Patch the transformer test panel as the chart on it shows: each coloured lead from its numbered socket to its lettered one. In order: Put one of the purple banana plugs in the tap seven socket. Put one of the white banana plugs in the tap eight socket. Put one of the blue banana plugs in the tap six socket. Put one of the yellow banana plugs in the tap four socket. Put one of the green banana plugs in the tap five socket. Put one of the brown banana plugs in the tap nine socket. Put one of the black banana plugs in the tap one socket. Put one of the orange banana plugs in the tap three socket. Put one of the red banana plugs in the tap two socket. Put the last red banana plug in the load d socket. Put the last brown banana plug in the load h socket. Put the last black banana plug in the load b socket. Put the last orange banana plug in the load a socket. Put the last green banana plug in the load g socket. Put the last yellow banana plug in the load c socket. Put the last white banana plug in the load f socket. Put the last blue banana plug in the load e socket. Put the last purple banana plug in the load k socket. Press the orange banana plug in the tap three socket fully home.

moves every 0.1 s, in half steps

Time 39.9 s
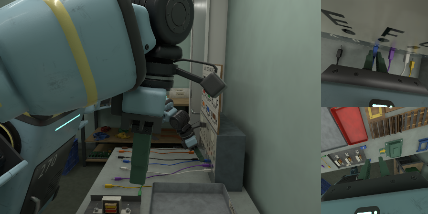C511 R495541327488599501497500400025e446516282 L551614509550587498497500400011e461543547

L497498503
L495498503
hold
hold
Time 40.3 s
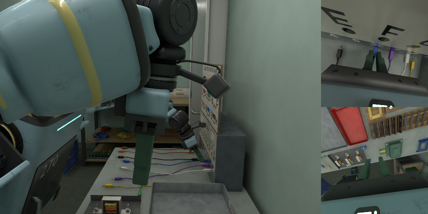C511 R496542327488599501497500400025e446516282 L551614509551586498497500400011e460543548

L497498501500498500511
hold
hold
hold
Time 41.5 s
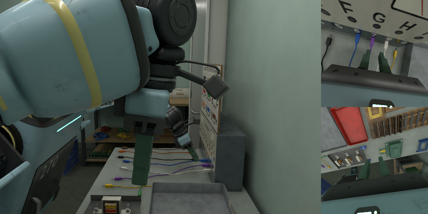C511 R496542327488599501497500400025e446517282 L543606490551586499498500400025e461540547

L503510389e571496444
L501530401e566508442
L500536422e553514448
L503532446
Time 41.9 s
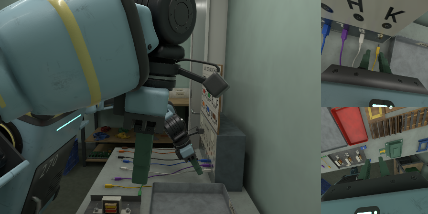C511 R496541327488599501497500400025e446516282 L543611471551586500499500400025e475540535

L501524473
L501510490
hold
hold
hold
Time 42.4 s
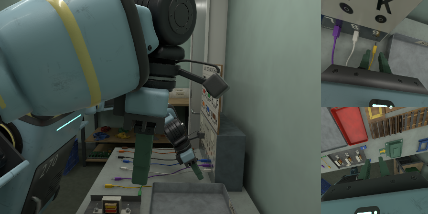C511 R496542327488599501497500400025e446516282 L543614468551586499499500400025e478542532

hold
L506518500499502502500
L515538499499504502500
L515548499
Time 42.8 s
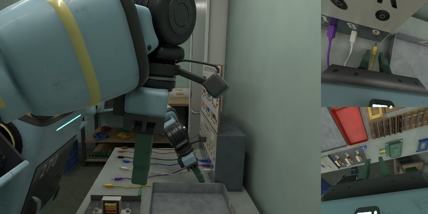C511 R496542327488599501497500400025e446516282 L545619468550587498497500400025e478544531

L511544499500502500500
L506532500
L502518501
L500508500
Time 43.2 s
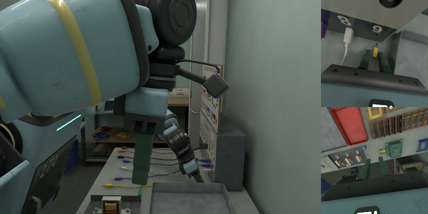C511 R496542327488599501497500400025e446516282 L546625468550587498497500400025e480548529

hold
hold
L500500500500500500475
hold
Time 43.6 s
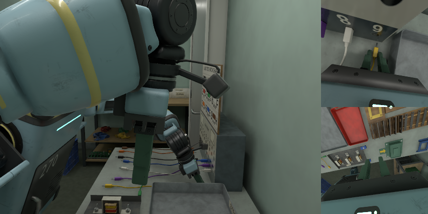C511 R496542327488599501497500400025e446516282 L546625468550587498497500400012e480548529

hold
L500502500
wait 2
L496476501e499482504
L489448503e492466512
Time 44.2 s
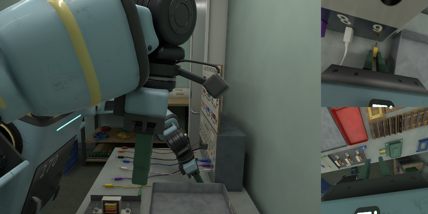C511 R496542327488599501497500400025e446517282 L546623468550587498497500400011e480547530

L484414511e479454525
L480400527e465452537
L483426570e444468555
L489464610e425488568
